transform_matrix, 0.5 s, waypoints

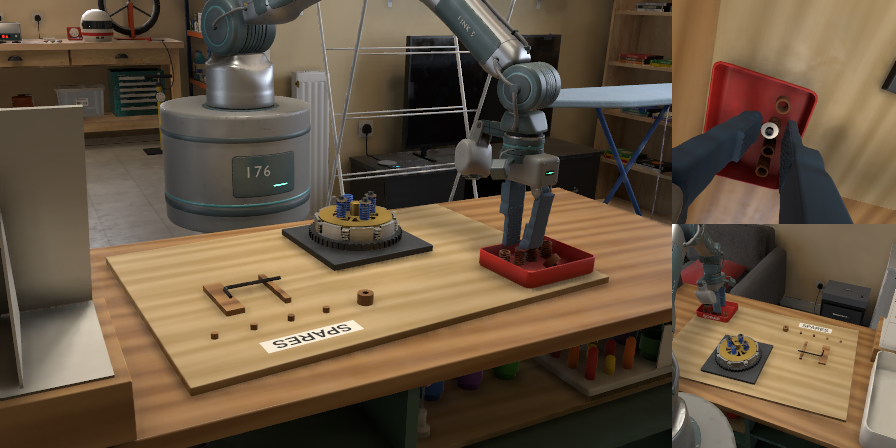R 697 216 59, 1 0 -100, -100 -2 -1, 27. Base. Camera 1462 -563 431, -82 47 -32, 49 87 1
matrix: 0.016 -1.000 0.007 0.697 -1.000 -0.016 0.000 0.216 0.000 -0.007 -1.000 0.059; gripper: 0.027
base: 0.000 0.000 0.000

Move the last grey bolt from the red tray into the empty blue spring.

matrix: 0.016 -1.000 0.006 0.703 -1.000 -0.016 0.000 0.216 0.000 -0.006 -1.000 0.045
